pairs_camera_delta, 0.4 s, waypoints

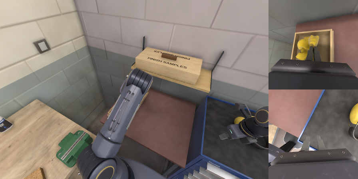R 429 221 520, -2 58 81, 99 -7 7, 24. L 31 24 985, 2 9 100, 82 57 -7, 3. Base. Camera 775, 0 -71 -70

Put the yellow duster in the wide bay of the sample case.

R: position x=+0 y=+0 z=+0 rotation rx=+0.0 ry=-0.3 rz=-0.5 | L: position x=+17 y=+26 z=+13 rotation rx=+0.2 ry=-3.6 rz=+2.3 grip=+21 | base forward=+0 left=+0 turn_left=+0.0
